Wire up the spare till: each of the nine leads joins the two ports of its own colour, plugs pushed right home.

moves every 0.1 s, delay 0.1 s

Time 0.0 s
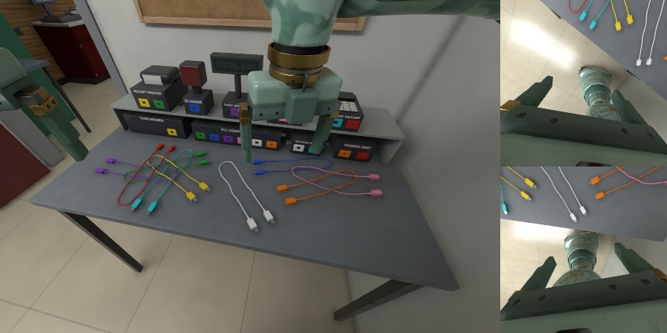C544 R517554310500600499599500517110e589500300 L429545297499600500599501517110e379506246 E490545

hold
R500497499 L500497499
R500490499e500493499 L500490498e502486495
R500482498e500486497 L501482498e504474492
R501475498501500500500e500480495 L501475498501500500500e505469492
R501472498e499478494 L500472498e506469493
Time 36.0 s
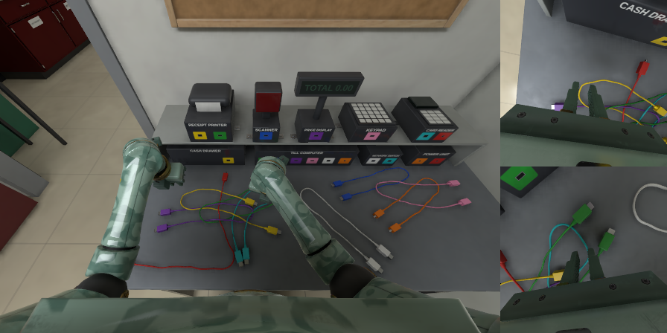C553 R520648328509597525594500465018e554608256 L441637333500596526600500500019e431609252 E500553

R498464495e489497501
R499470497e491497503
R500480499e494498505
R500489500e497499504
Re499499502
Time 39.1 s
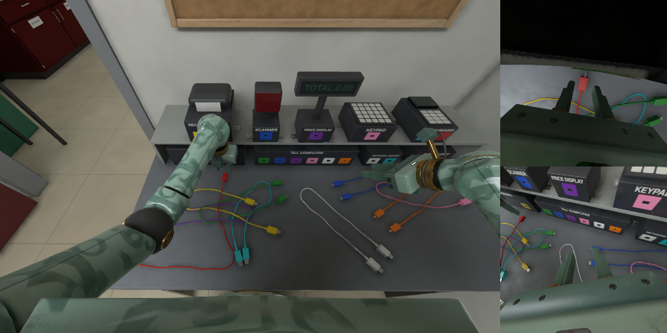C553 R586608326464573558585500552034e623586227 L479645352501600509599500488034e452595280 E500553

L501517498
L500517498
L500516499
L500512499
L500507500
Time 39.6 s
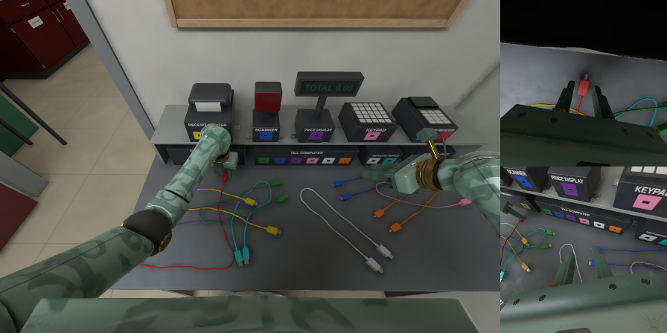C553 R586608326464573558585500552034e623585227 L479653351501600509599500487034e451595279 E500553

hold
hold
hold
L500500499500500500466
hold
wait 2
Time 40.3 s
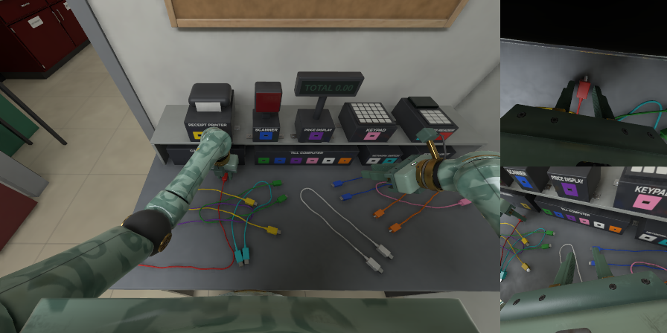C553 R586608326464573558585500552034e623586227 L479655351501600509599500487034e451595279 E500553

hold
hold
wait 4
L498495499500498500500
L496490498500495500500
L492486496500487499500
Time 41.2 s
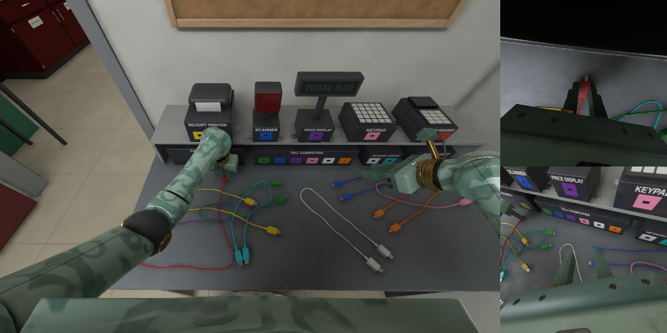C553 R586608326464573558585500552034e623586227 L479654350501600509599500488018e451595279 E500553

L487486494499480499500
L482489492499473500500
L479495490499468500500
L479498488500467500500
L480499486500467500500e505509485
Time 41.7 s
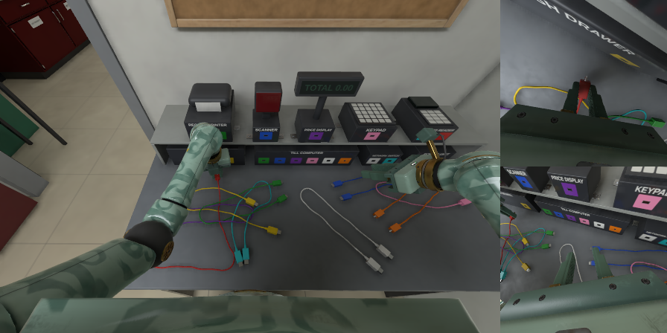C553 R586608326464573558585500552034e623586227 L471649347498600508596499528018e452599274 E500553

L481500484499466500500e506508484
L482502482499466500500
L483503481499466500500
L483504481500466500500e506507484
L484507481500467500500e497508485
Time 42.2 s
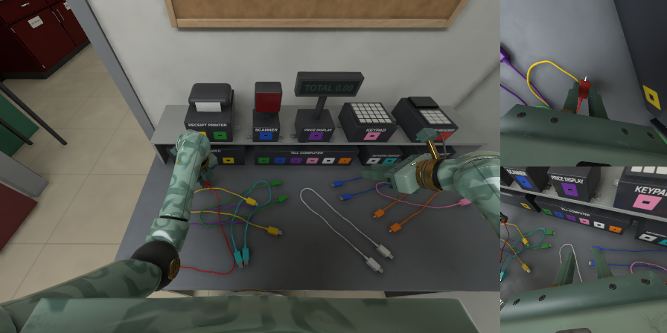C553 R586608326464573558585500552034e623586227 L461649338494600505561500579018e457604265 E500553

L486511482499469500510e496507486
L489512485499475500500e496505490
L493510490500481500500e492504493
L496505495500490500500e484504497
L499502498e478503501
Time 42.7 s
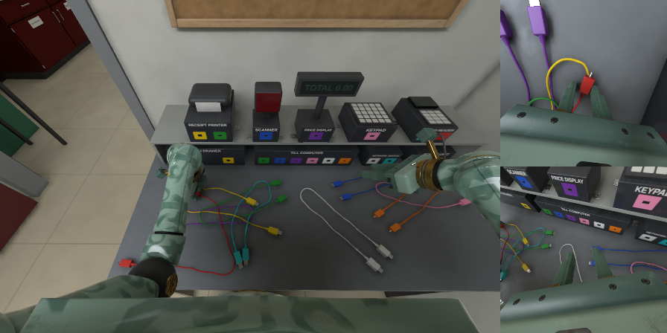C553 R586608326464573558585500552034e623586227 L454654330492600501514500599028e454607259 E500553

L499500499500500500491e474501504
L500499499500500500506e478499504
L500497499e490499503
L501491499499499500500e502500502
L502480500
